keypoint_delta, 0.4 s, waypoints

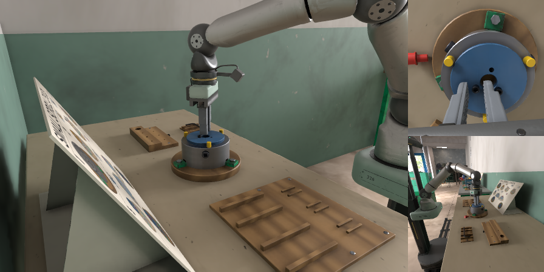R -1 246 727, 0 100 0, -27 0 -96, 19. Camera 348, -1 35 94, 100 2 0

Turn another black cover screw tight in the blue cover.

R500500500482500496519500505
